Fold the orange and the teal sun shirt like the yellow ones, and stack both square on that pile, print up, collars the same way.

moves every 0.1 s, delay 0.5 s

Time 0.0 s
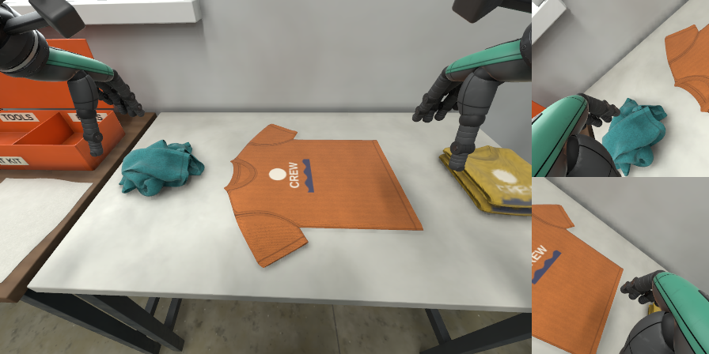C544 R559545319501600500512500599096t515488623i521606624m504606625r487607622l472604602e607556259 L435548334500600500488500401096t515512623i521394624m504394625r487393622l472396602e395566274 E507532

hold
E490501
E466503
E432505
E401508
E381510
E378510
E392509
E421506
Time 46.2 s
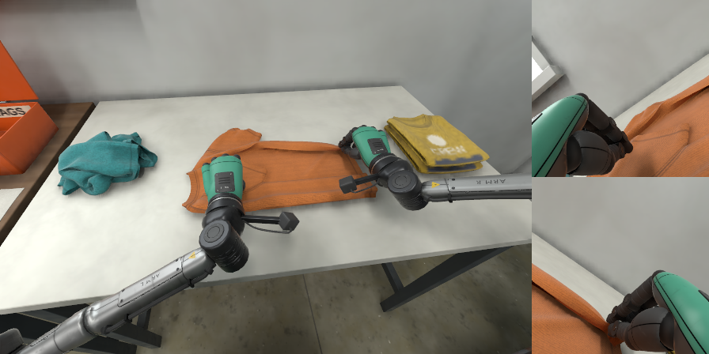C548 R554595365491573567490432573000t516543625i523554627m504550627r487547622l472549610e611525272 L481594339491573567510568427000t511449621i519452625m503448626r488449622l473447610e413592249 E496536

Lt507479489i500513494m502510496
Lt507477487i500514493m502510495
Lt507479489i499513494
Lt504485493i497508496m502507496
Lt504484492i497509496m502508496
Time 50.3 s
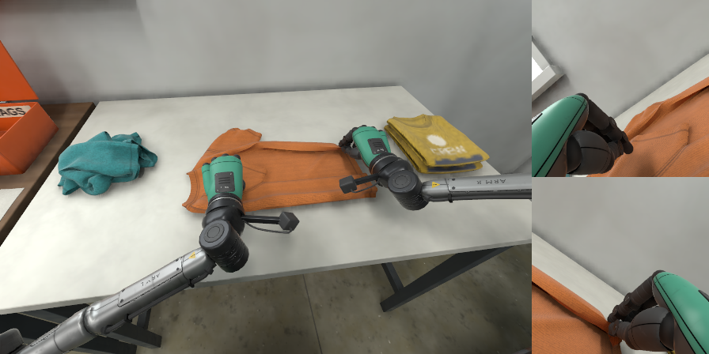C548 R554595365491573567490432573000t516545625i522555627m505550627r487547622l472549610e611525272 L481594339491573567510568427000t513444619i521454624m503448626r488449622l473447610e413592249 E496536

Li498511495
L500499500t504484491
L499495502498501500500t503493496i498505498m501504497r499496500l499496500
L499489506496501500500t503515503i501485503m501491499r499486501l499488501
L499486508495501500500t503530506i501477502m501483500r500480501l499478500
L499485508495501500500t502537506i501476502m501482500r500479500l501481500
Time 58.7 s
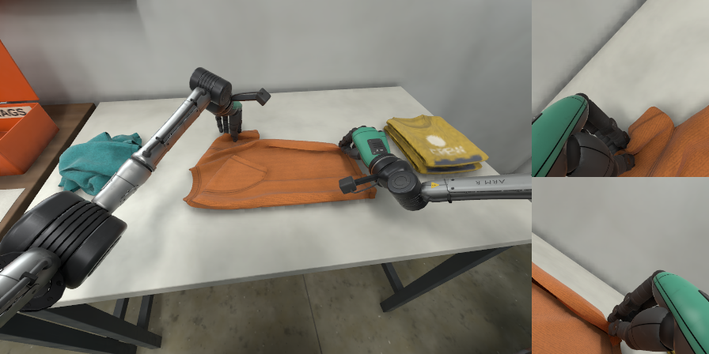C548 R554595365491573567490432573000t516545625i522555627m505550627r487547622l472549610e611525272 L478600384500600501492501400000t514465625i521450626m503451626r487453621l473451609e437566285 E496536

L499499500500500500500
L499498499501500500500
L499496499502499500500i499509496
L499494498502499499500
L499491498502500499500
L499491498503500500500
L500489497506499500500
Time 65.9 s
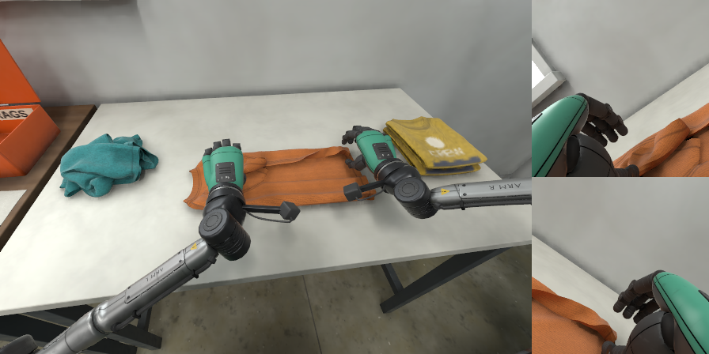C547 R554593360491573567490432573037t515521624i521573625m504573625r487573622l473575609e612520270 L482590343491572569510569428037t515479625i521428626m504428626r487427621l473425609e418595248 E496536

R501494489 L499494489e496503499
R502493490e507499490 L499494489
R503493491e506497489 L497494490e495501498
R507487494497501500500 L491488494497504500500
R511487496494502499500 L484487497493509501500
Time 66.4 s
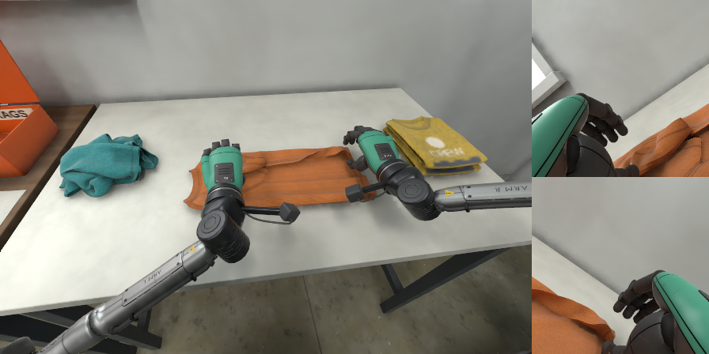C547 R555592358491573567490432573037t515521624i521573625m504573625r487573622l473575609e614520267 L481589340491572569510569428037t515479625i521428626m504428626r487427621l473425609e417595246 E496536

R512481499493502499500 L480480499492511501500
R513483498492502499500 L480481499492511500500
R513483499492502499500 L480481500492511500500
R512483499493502499500 L481482500492511500500
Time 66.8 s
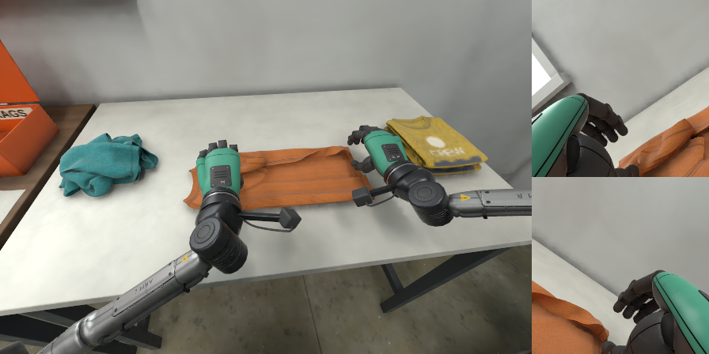C548 R556588353492574567491433573037t515521624i521573625m504573625r487573622l473575609e617519261 L480586335492573568509569428037t515479625i521428626m504428626r487427621l473425609e413594245 E496536

R512483499493502499500e498478489 L480482500492511500500
R512484499493502499500 L482483499492511500500
R508489499495502499500 L489489499
L496496499498502500500
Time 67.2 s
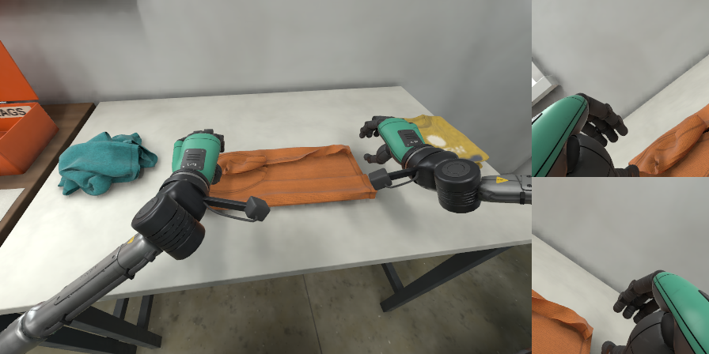C548 R562581352494581559493441580037t515521624i521573625m504573625r487573622l473575609e620515252 L472578335502580560496560420037t515479625i521428626m504428626r487427621l473425609e401586246 E496536

R501500500
hold
hold
L500500500
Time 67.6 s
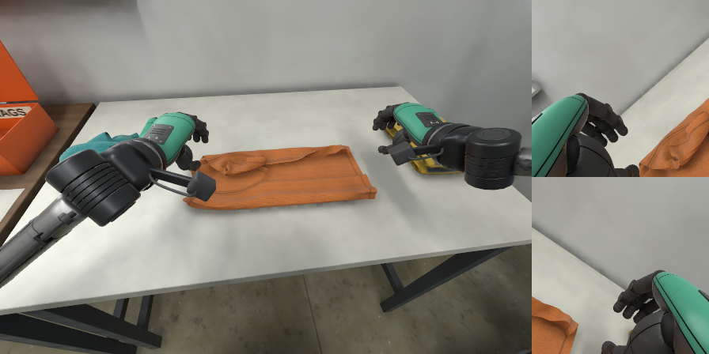C548 R567574351496586551495449586037t515521624i521573625m504573625r487573622l473575609e619506248 L465571335510586550483551415037t515479625i521428626m504428626r487427621l473425609e391576246 E496536

hold
R500499500
hold
L500500500
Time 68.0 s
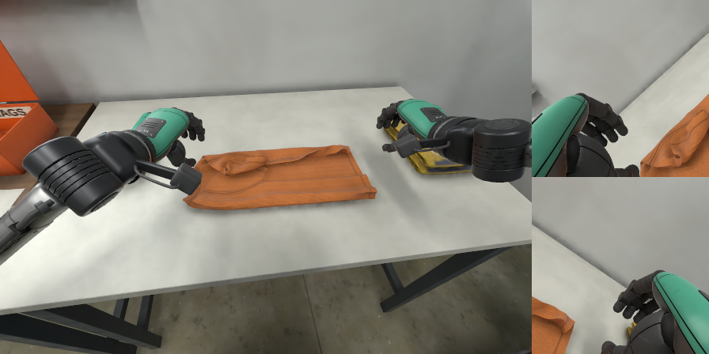C548 R567574351497587550495450587037t515521624i521573625m504573625r487573622l473575609e619506248 L464571334510587549483550415037t515479625i521428626m504428626r487427621l473425609e391576246 E496536

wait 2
R495502506498499500500t500505500i500495500m500495500r500494500l500495500 L507503507498498500500t500494500i500506500m500506500r500505500l500505500
R489505512495499499500t500511500i500490500m500489500r500489500l500489500 L513507515495497501500t500488500i500512500m500512500r500511500l500510500
R486507515493498499500t500511500i500489500m500489500r500488500l500488500 L516509518493497501500t500488500i500513500m500513500r500512500l500511500
R486507515493498500500r500495500l500493500 L515508518493496501500t500497499i500502499m500501499r500507500l500508500
R486505514493499500500t500508498i500496499m500498499r500496500l500496500 L515507517493496501500t500492498i500505499m500503499r500504500l500506500
R486505514493499499500t500499500i500499500m500499500l500498500 L515507516493496501500t500497500i500502500m500502500r500502500
R486505514493498499500t500501500i500499500r500497500l500498500 L515507516493496501500t500496499i500504499m500504499e521498522
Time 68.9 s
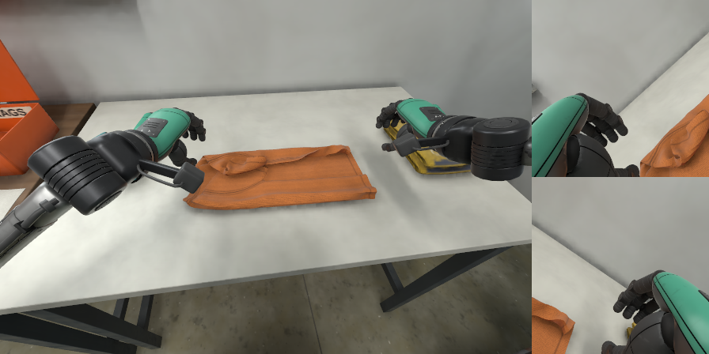C548 R566575353497588548494452588032t515523624i521570625m504571625r487570622l472573609e616503253 L466572337509588547484548414031t515477625i521430626m504431626r487430621l473427610e395578251 E496536

R486506514493498499500t501510497i500494498m500497499 L515507517494496501500t501492498i499506498m501504499e521496521
R486505515494498499500t500499500i500499500m500499500e478494519 L515508517494497500500t500502500i499500500m501500500e522497519
R487506514494499499500t500502500i500499500e481499518 L516508517494497500500t500497499i500502500m500501500e523497518
R487506514493499500500t501511496i500495498m500497499e479498517 L515507517493496501500t500493498i500503499m500502499
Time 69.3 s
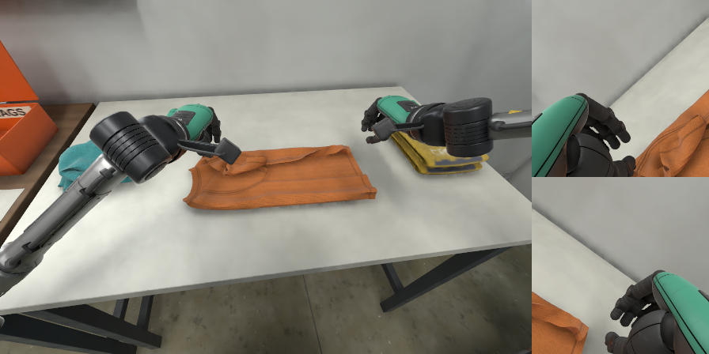C548 R560578359497592538492462592011t515535623i521561625m504561625r487561622l472563609e606496264 L473576344505593537489538408013t515467624i521439625m504438625r487440622l472438610e406580261 E496536

R487505514493498500500t500498501i500501501m500500501e476497517 L515507516494496501500t500502501i500499500m500499500
R488505513494499499500t501510496i500495498m500496499e481500515 L511508513494497500500t500498500i500501500m500501500
R491506511495500499500t499492503i500504502m500500501e490507513 L507507510495497500500t499506502i500496501m500499501
R492507510495500499500t500502500i500499500m500499500e496513512 L506506509495498500500t500499500i501500500
